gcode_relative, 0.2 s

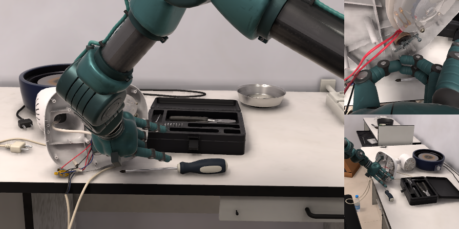R 530 497 41, 74 -13 -66, 0 -98 19, 0, tips 0 -10 128, 35 92 138, 12 5 130, -12 3 129, -35 91 138. Camera -571 403 510, 94 -1 -33, 0 -100 2

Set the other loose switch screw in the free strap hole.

G91 G1 X2.5 Y1.3 Z-0.3
